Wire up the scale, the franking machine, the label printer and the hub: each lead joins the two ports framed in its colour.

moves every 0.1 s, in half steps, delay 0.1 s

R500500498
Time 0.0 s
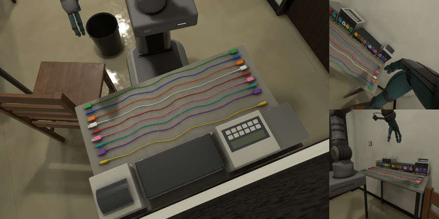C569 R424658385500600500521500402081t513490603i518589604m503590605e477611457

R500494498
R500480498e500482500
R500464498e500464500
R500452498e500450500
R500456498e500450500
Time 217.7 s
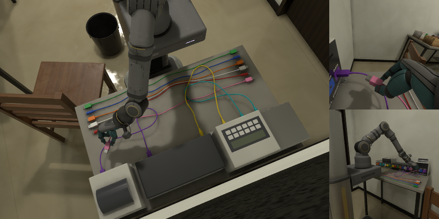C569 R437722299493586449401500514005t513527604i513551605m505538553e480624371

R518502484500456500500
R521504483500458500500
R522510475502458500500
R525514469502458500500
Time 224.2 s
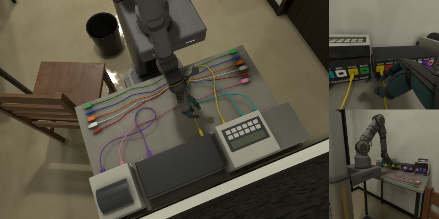C569 R524720330565575490484500401010t512523605i513556605m506537562e479614383

R604512563500464498500
R599516571500464498500
R594520576500466498500
R588524579500466498500
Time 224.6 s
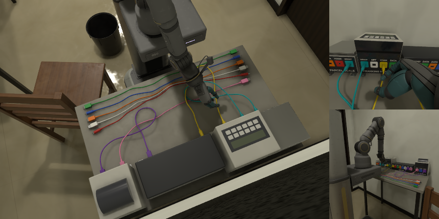C569 R540722340566575502503500400010t512523605i513556605m506537562e483615381

R579528582500468498500
R565530582500470498500
R554528576500474500500
R542524563500478500500
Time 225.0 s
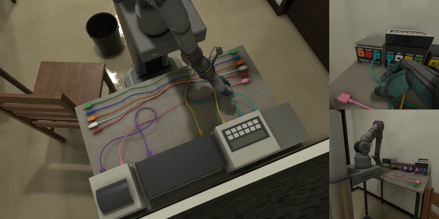C569 R554727355565574515522500403010t512523605i513556605m506537562e490620377

R532518543500484500500
R517512523500490500500
hold
hold
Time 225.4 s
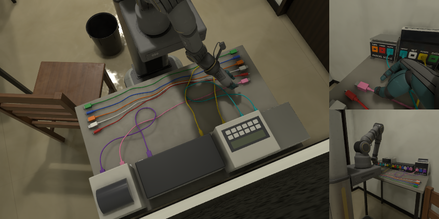C569 R559731363563574521532500405010t512523605i513556605m506537562e495623375

hold
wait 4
R512506504
R527512508502498498500
R544520514
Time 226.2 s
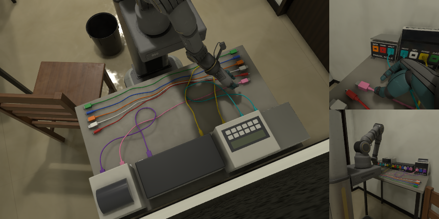C569 R561731364564574521532500405010t512523605i513556605m506537562e496625374

R548526517
R540532514500498500500
R523534507
R510528503
